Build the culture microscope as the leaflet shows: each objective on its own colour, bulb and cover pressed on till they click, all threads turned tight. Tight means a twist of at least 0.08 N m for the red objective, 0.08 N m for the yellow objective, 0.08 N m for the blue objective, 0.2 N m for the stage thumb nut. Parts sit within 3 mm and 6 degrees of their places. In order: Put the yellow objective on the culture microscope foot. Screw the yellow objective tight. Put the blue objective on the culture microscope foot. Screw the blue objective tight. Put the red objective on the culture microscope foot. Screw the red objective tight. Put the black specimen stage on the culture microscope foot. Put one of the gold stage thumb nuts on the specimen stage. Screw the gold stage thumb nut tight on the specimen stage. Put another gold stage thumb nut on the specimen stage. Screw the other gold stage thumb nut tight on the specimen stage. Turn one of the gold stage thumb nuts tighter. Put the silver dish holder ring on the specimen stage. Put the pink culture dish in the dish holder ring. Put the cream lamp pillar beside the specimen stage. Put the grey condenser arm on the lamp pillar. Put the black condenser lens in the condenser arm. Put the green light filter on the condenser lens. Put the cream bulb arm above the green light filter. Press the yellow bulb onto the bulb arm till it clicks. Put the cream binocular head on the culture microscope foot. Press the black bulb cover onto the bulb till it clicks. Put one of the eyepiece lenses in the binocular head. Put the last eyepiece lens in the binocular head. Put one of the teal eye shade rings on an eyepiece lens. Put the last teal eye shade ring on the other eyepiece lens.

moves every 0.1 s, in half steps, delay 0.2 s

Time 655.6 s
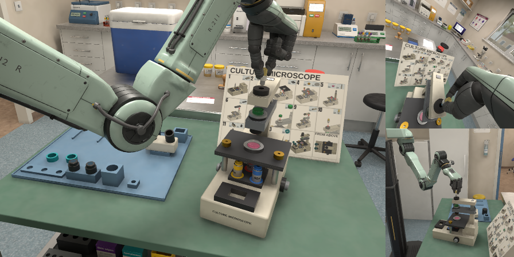C528 R543556424502600503580496560001t520542648i521570650m508554576r487552568e473563367

hold
hold
R499502498
R499506498502498499500
R499508498
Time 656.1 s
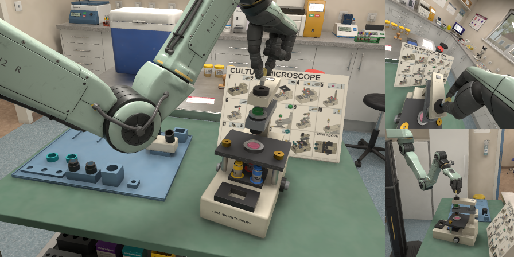C528 R543556424502600504580496559001t520542648i521570650m508554576r487552568e472564367

R499508498502500499500
R500508500
R500510500
R500510500
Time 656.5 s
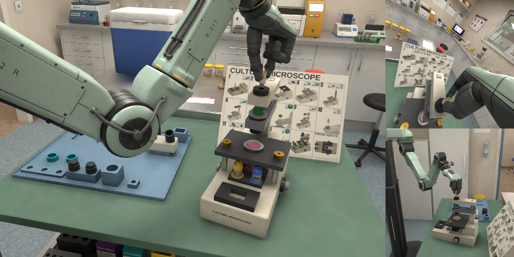C528 R543558424503600505580494560001t520542648i521570650m508554576r487552568e471565366

R500510500
R500508500
R500508500
R500506500
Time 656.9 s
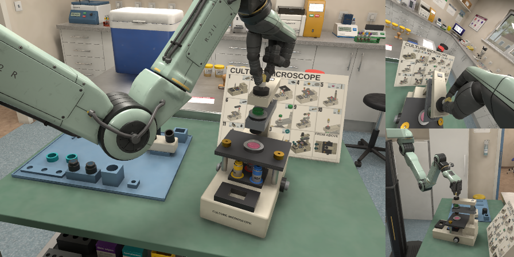C528 R543560424503600505580495560001t520542648i521570650m508554576r487552568e471566366

R500504500
hold
hold
R500510500t502518494i503481493m500499502r500499501
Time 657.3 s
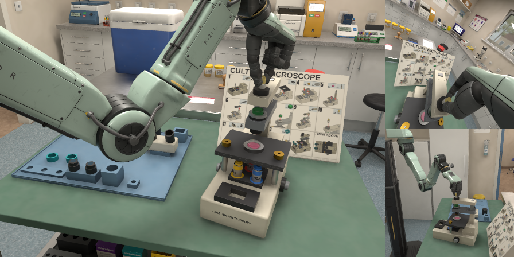C528 R543561424503600505580494560001t520542648i521570650m508554576r487552568e470567365

R500518500t504531487i506469486
R499526503t505537482i507464481m500500501
R501532502t505537482m500500499r500501499
R502538504499500503500
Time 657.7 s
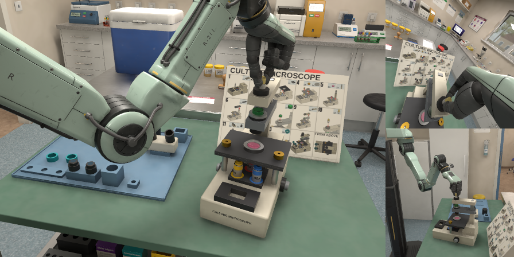C528 R543561424504600506580493560000t520543648i522569650m508553577r487551569e470567365

R502542504i507464481m500500499
R503542505
hold
hold
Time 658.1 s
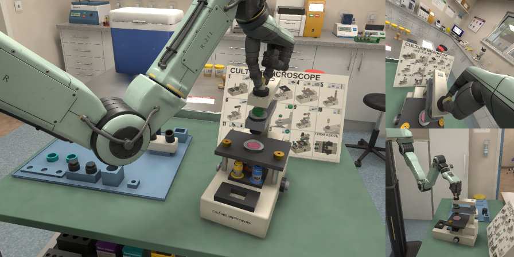C528 R542562424504600507580492560000t519544648i522569649m508554576r487552568e469568364

R503522505
R502510504
R502500504
R501494502t504529488i505473487
R500494500t501510497i502490497
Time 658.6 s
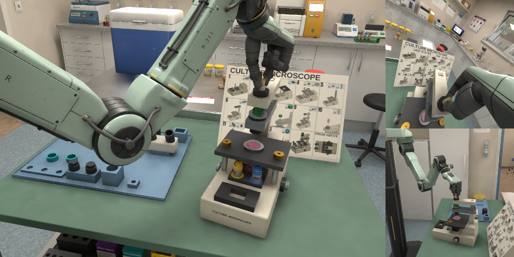C528 R542562424504600506580493560000t519543648i522569649m508554576r487552568e469568364

Rt500499500i499500500
Ri499500500
Ri500500499
R500500500t500500499i500500499
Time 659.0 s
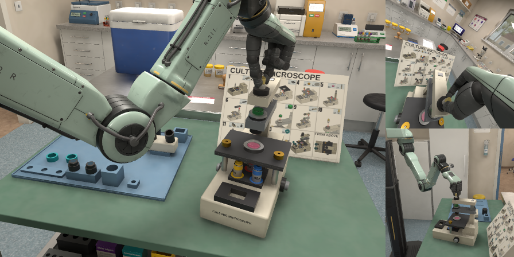C528 R543561424503600506580494560001t519542648i522570650m508554576r487552568e470567365

Rt500498499i500502499
Rt500493500i499507500m500500502r500499503
Rt501492501i499509501m500497505r500499506
Rt501495501i499505501m500499508r500499506
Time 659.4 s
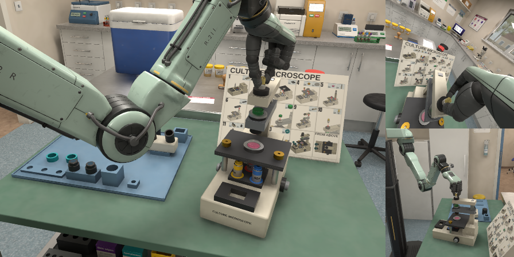C528 R543561424503600506580494560005t519539647i521572649m508554576r487552568e470567365

R500498500t500499501m500500505r500499506
R500484500m500500503r500498505
R499472498m499500503r500498505
R499468498
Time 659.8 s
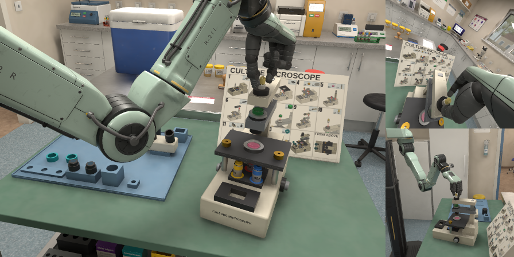C528 R543561424503600506580494560014t519533649i520579650m508552584r487550576e470567365

R499472498m500500503
Rm500500503
R500494500
Rm500501502
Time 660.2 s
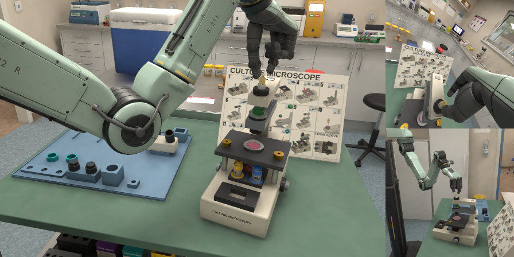C528 R543554424503600506580494560013t519533649i520579650m508552587r487548580e473564367

R498500501
hold
hold
Rt500499500i500502501m500500501
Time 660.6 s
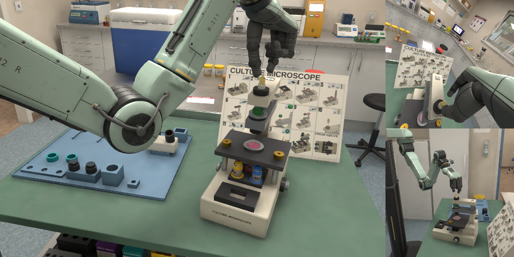C528 R542554424503600506580494560013t519533649i520579650m508552589r487548580e473563367

Rt500489502i500514503m499500513r500499506
Rt500473502i501527502m498517540r499501528
Rt500462499i505536499m497543554r497533558
Rt500466496i505529496m498566542r496563556
Ri505518496m499548518r498572531
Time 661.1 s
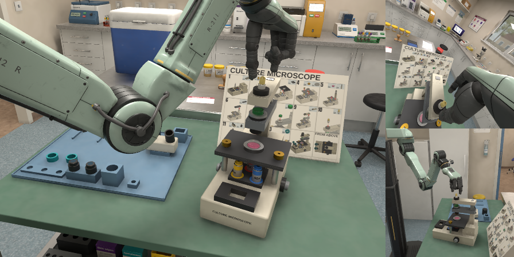C528 R542554424503600506580494560047t519514651i521601653m506560620r486547601e473563367

Ri503507498m500528502r500539507
Rm500513499r501518498
Rr500508499
hold
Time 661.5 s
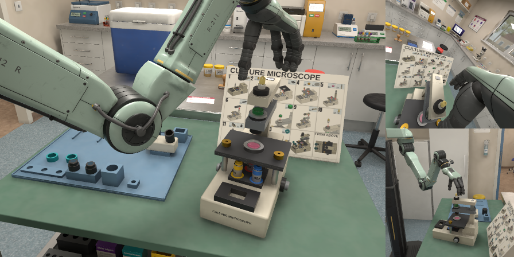C528 R542554424503600506580494560114t519488647i527622650m505620650r484619647e473563367

R496502502500498500500t500508501i500498500m500496500r500498500
R482508514500494500500t500511501i500494500m500492500r500492500
R465514528500488500500t500513501i500492500m500490500r500489500
R443526542500482500500t500511500i500491499m500490500r500489500
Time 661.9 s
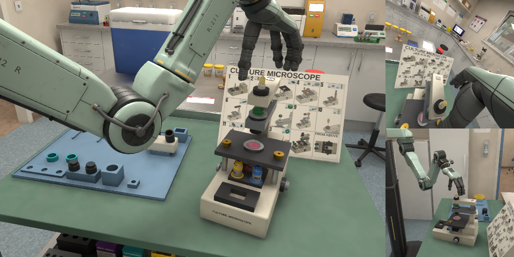C528 R542555424503600506579494561111t519492648i527621650m505623649r484623646e473564367

R426536553498478501500t500511500i500491499m500490500r500490500
R420542558497476499500t500511500i500491500m500489500r500490500
R417544562497474499500i500490500m500489500r500490500
R418548559498474501500t500506500i500494500m500495500r500496500
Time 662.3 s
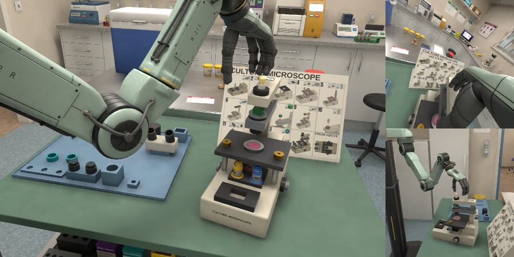C528 R529561434502600505570495571083t519507648i527609650m505609649r484609646e466568369

R420550558501474502500i500495500m500495500r500496500
R422554557500474500500t500503500m500499500r500496500
R422556557500476500500t501516499i500490500m500495500
R423560556500476500500t500500501i500498500m500498500
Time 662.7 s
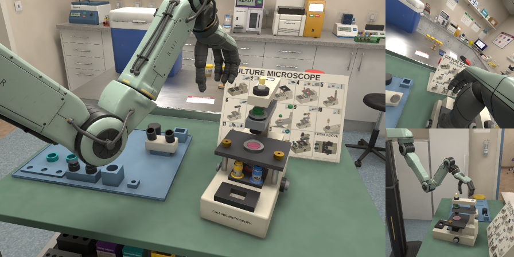C528 R511572447501600504554496584067t519514648i527600650m505600650r484601646e456574371

R425564555498476501500t501509500i500493500m500495500
R428566552498478501500t500492500i500503500m500500501
R431570550500478500500
R433574549502478499500m500501500
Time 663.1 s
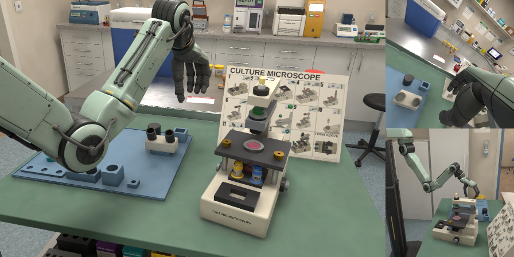C528 R492587461501600502536497593054t520522649i527594650m505596650r484598646e444579372

R436578545500480500500
R448580539500484500500
R460578530501488502500
R477562517503492501500
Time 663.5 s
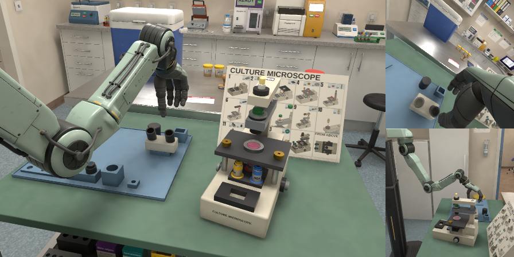C528 R480602470501600502523498597063t520515648i527597650m505597650r484598646e438582372

R492540506
R498518501
hold
R500500500500500500500
